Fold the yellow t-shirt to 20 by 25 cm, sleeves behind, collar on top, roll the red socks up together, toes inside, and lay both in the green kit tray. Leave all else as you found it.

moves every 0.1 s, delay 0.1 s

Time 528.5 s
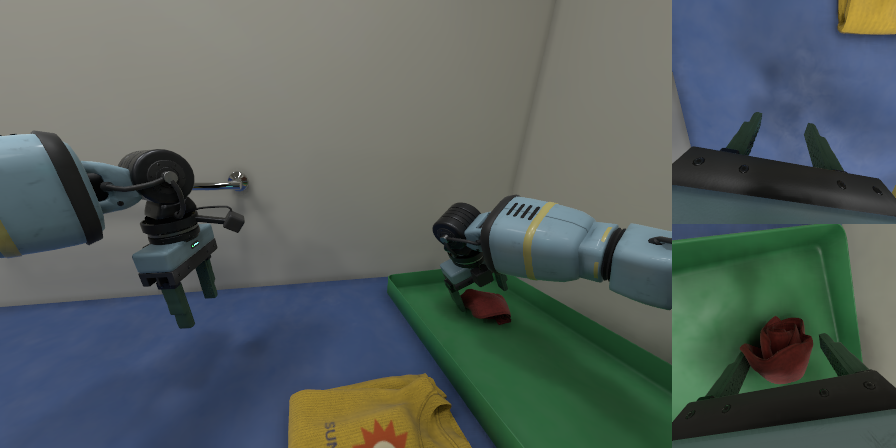C518 R585587372548586515586450509094e593533295 L443564335508600504498504400060e400518266 E492518

R499500499500500499503
R499499499500500499507
R498499500500500501500
R498500500500500502504
R497500499499500502500
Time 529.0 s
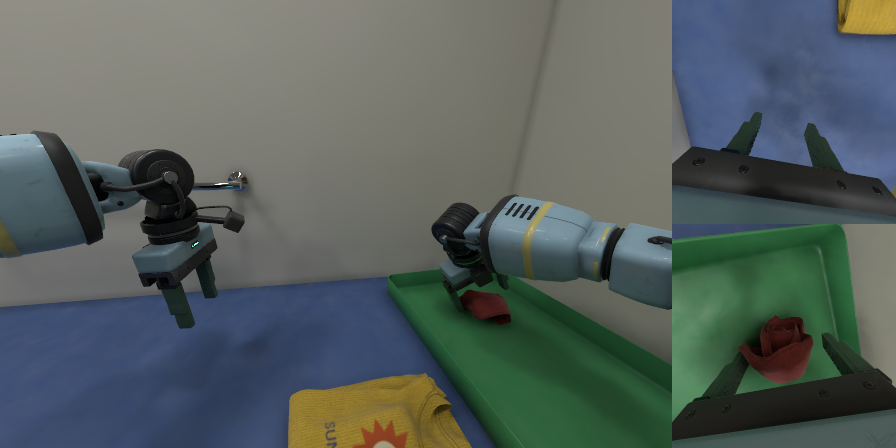C518 R585586372548586515586450509101e593532295 L443564335508600504498504400060e400518266 E492518

R496500499499500502504
R495500500500500503500
R496500500500500503500
R496500499
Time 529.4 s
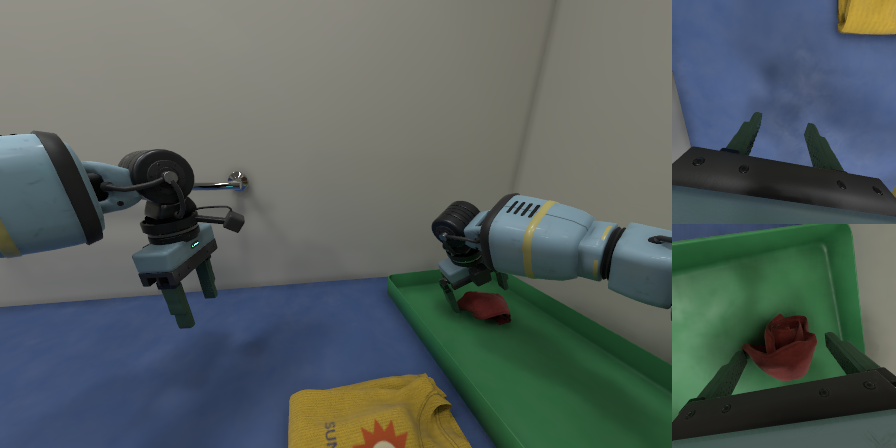C518 R583586372545588514588453509109e593532295 L443564335508600504498504400060e400518266 E492518

R496500499500500502500
hold
R499499500
hold
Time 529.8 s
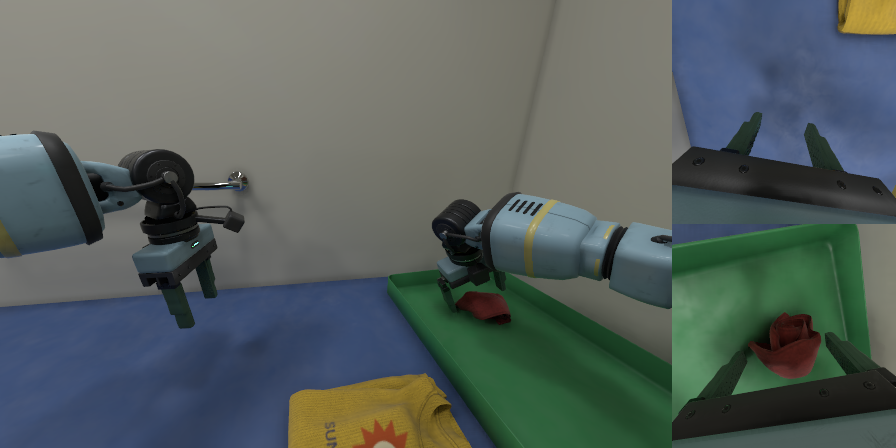C518 R582586371543589514589456509109e593532295 L443564335508600504498504400060e400518267 E492518

hold
hold
R499495500499499501500
R499491499499498502500
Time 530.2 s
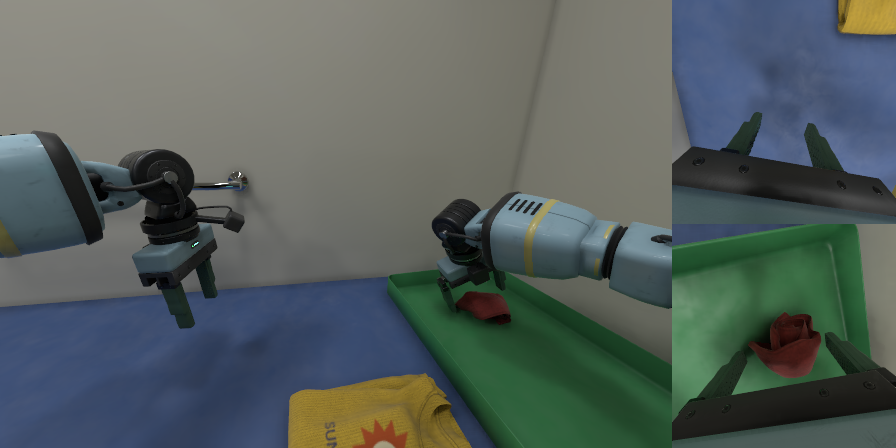C518 R581586371542589514589456509109e593532295 L443564335508600504498504400060e400518266 E492518

R498488499499498502500
R499488499499498502500
R499487499499497502500
R499487499500497502497
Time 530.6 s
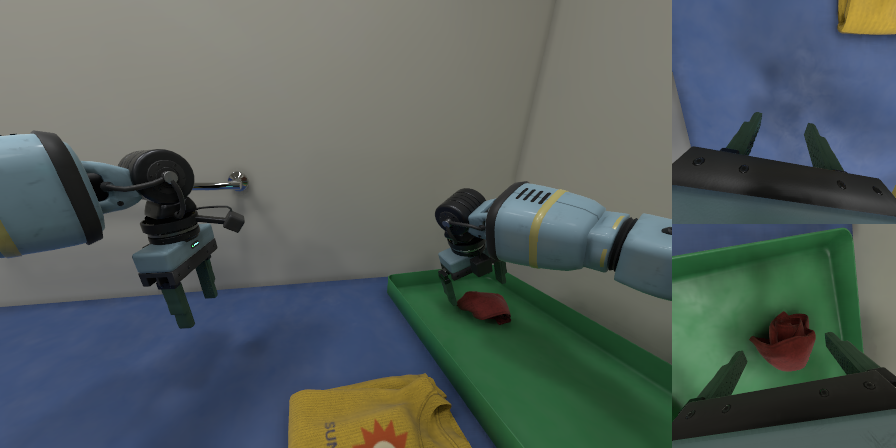C518 R581581371539591514590459513109e593531294 L443564335508600504498504400060e400518266 E492518

R499488499500498502500
R499489499499498502500
R500489500499497503500
R499490500499497503500
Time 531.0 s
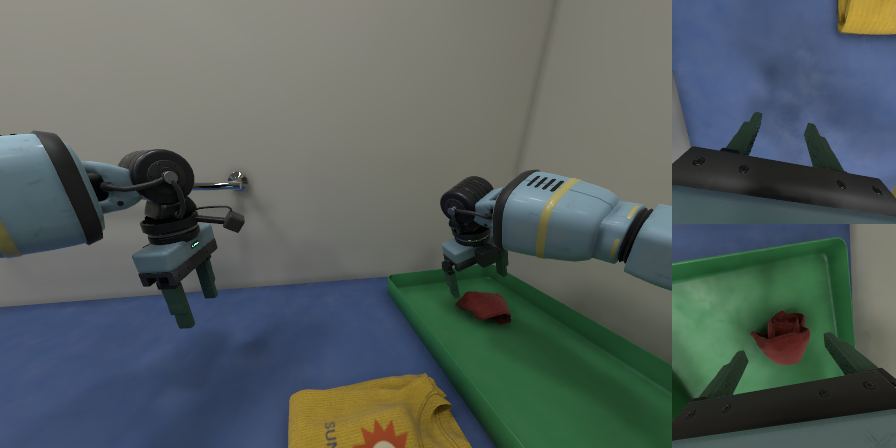C518 R580576371536592515591462517106e594528293 L443564335508600504498504400060e400518266 E492518

R500492499499497503500
R499495499499496502492
R501497499498493502500
R502499500497489503488
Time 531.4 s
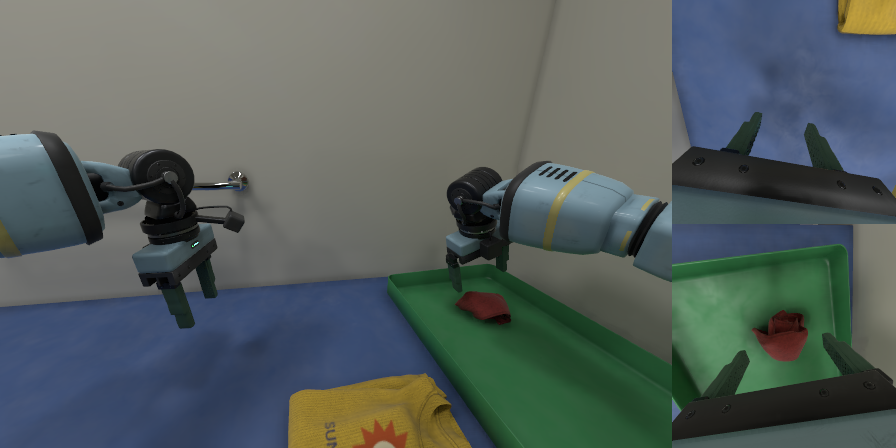C518 R580573371531594515591466523098e595527293 L443564335508600504498504400060e400518267 E492518

R507500500496486504500
R511501501496483503492
R514501502496482503500
R517501502496482503492
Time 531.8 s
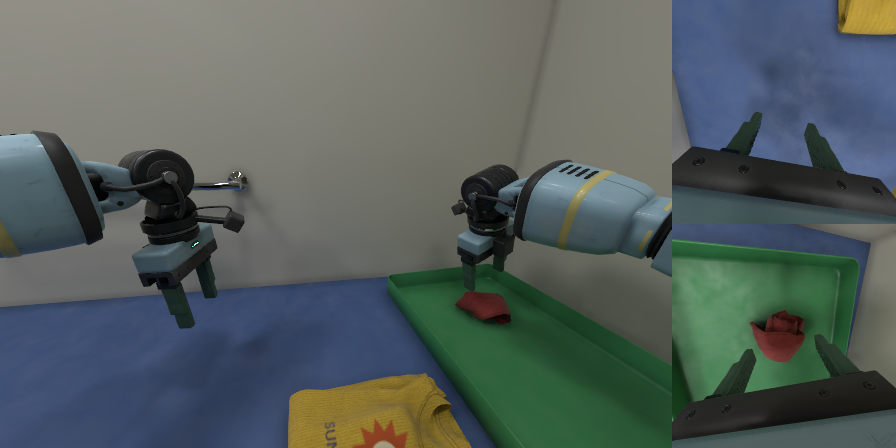C518 R583573371523596516585472544082e599528291 L443564335508600504498504400060e400518267 E492518

R519501502496482503500
R520500503496482504492
R519500503496482504500
R518500502496481503492
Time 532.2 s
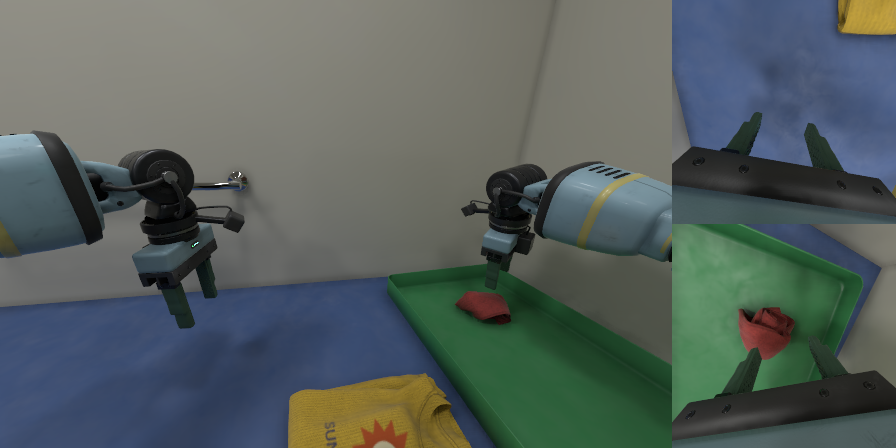C518 R592573372514598514572480567066e602530290 L443564335508600504498504400060e400518267 E492518

R515501501496481502500
R513501501497482502494
R511502501498482502500
R510504501499482501494
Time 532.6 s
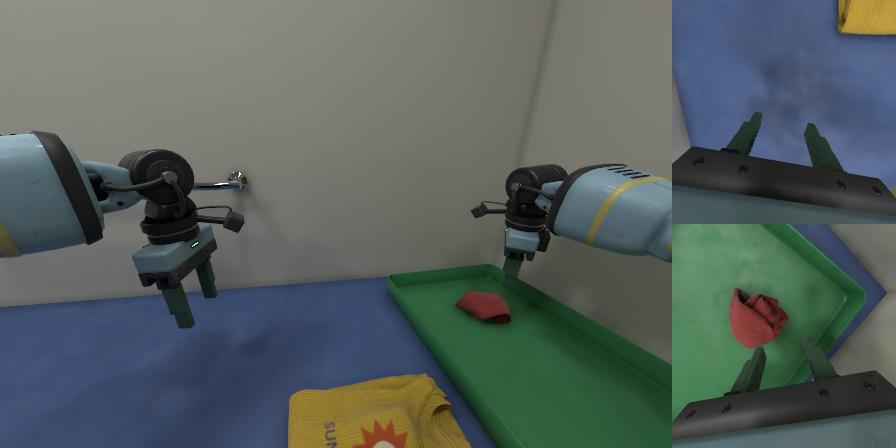C518 R598573372507599512551486585052e603531290 L443564335508600504498504400060e400518266 E492518

R509507501499482500500
R509509501499482500495
R508510501499483501500
R507511501500483501494
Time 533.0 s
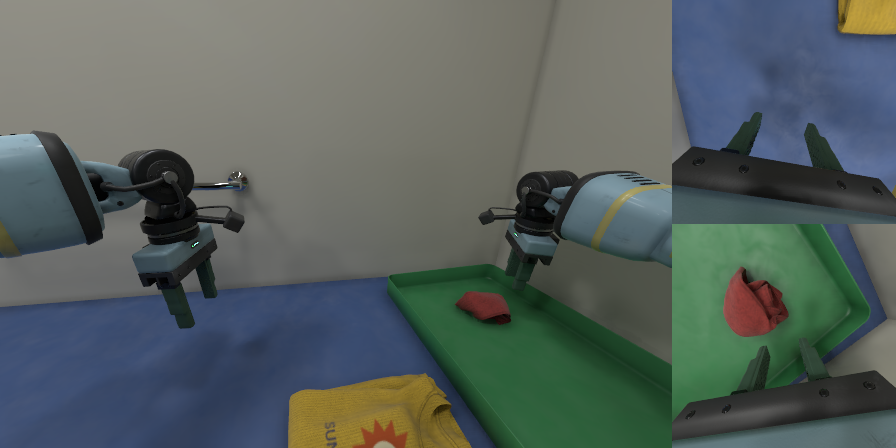C518 R602576373502599511527489596042e603534290 L443564335508600504498504400060e400518266 E492518

R505511501500483500500
R503510500500484500500
R501510500499487500500
R501510500499490500497
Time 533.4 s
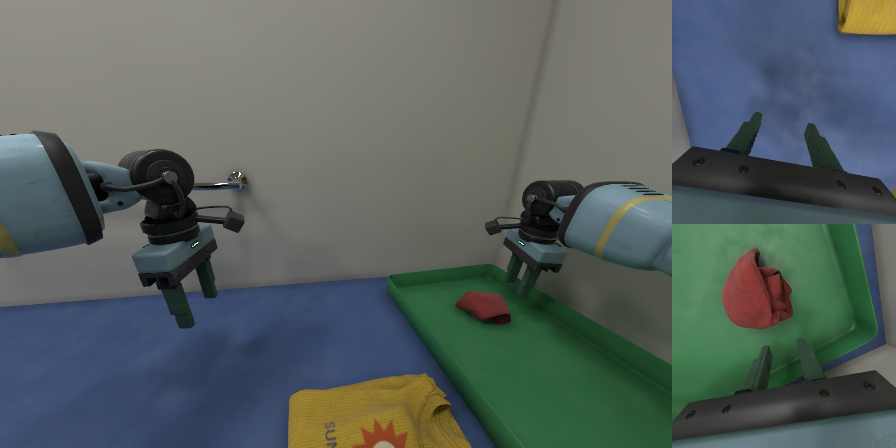C518 R604581373499599511503489599036e604536290 L443564335508600504498504400060e400518266 E492518

R500509500500494500500
R500509500501496500500
R500509500500496499500
R500509500500496499500
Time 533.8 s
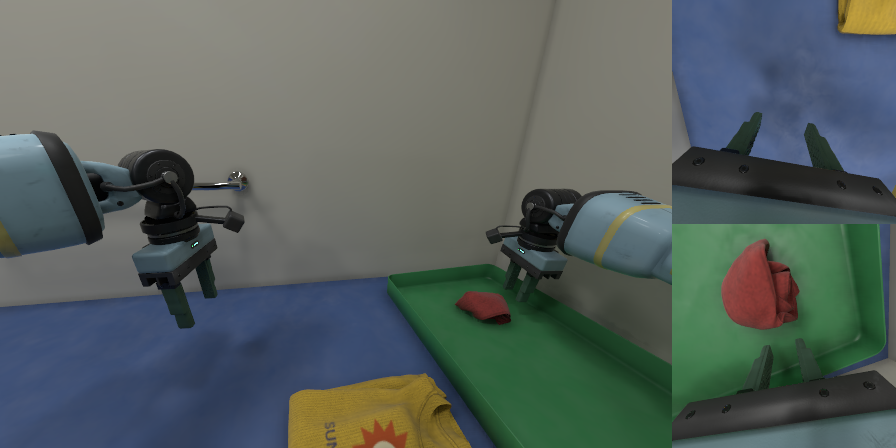C518 R604585373498599511493489599033e605538290 L443564335508600504498504400060e400518267 E492518

R499509500500497500500
R500509500500497500500
R499508500500497500500
R498508500500497500497
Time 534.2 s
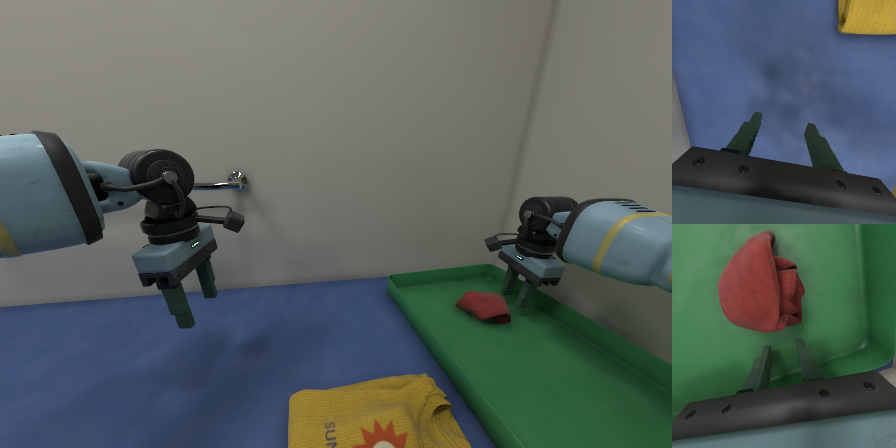C518 R604589373498599510488490599033e606540290 L443564335508600504498504400060e400518267 E492518

R498508500500498500500
R498507500500498499500e501500499
R499504500e501498498
R500501500 L500500500
